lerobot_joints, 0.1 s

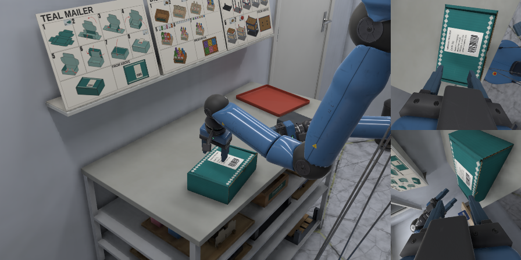R joints -12 -21 100 76 -31 18, 434 -22 155, 69 67 -29, -34 -6 -94, 60. L joints -4 8 97 15 -92 -76, 526 126 153, 20 -28 -94, -97 -16 -16, 60. Torso joints 825. Base. Camera -114 1022 840, 55 -68 -48, -78 -63 0
{"right_j1.pos": -12.4, "right_j2.pos": -21.4, "right_j3.pos": 100.3, "right_j4.pos": 75.5, "right_j5.pos": -31.3, "right_j6.pos": 17.9, "right_grip.pos": 64, "left_j1.pos": -3.9, "left_j2.pos": 8.0, "left_j3.pos": 97.1, "left_j4.pos": 15.5, "left_j5.pos": -92.1, "left_j6.pos": -76.1, "left_grip.pos": 64, "t1.pos": 824.8, "forward.pos": 0.0, "left.pos": 0.0, "turn_left.pos": 0.0}

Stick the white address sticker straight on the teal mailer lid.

{"right_j1.pos": -12.4, "right_j2.pos": -21.5, "right_j3.pos": 100.3, "right_j4.pos": 75.7, "right_j5.pos": -31.2, "right_j6.pos": 17.7, "right_grip.pos": 64, "left_j1.pos": -2.4, "left_j2.pos": 8.1, "left_j3.pos": 97.9, "left_j4.pos": 15.5, "left_j5.pos": -92.9, "left_j6.pos": -77.5, "left_grip.pos": 64, "t1.pos": 824.8, "forward.pos": 0.1, "left.pos": 0.0, "turn_left.pos": 0.0}
